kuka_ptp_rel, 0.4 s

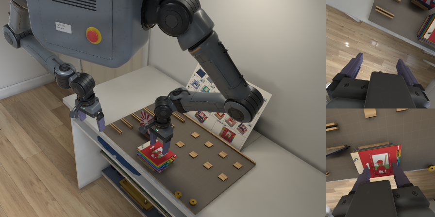R joints 4 48 -68 111 -41 -59 135, 159 -193 90, 1 0 -100, -41 -91 -1, 63. L joints 24 38 -114 124 12 -82 85, 93 84 165, 17 -3 -99, -22 -98 0, 94. Torso joints 719. Base. Camera -803 -502 1053, 76 24 -60, 36 -93 8

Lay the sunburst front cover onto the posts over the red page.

R: PTP_REL {A1 7.05, A2 -1.42, A3 -2.27, A4 2.35, A5 -10.21, A6 0.00, A7 -9.34}
R: GRIP(29.7)
L: PTP_REL {A1 0.07, A2 0.02, A3 -0.05, A4 0.20, A5 0.01, A6 -0.16, A7 0.02}
SET_torso({t1 -1.1})
